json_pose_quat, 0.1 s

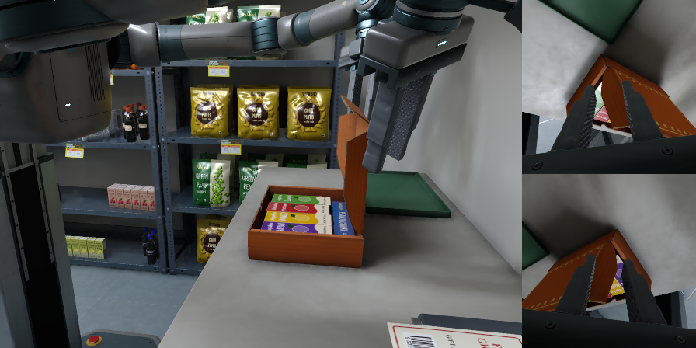R 721 -281 1053, -9 38 -92, -67 -70 -22, 36. L 722 49 1053, -10 -38 -92, 68 -70 22, 36. Base. Camera 636 -774 1166, -14 95 -28, 99 15 0
{"right": {"position": [0.721, -0.281, 1.053], "rotation": [0.163, -0.916, 0.348, 0.112], "gripper": 0.036}, "left": {"position": [0.722, 0.049, 1.053], "rotation": [0.163, 0.916, 0.349, -0.115], "gripper": 0.036}, "base": [0.000, 0.000, 0.000]}

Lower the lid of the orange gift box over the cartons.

{"right": {"position": [0.719, -0.261, 1.053]}, "left": {"position": [0.719, 0.029, 1.053], "rotation": [0.163, 0.916, 0.347, -0.115]}}
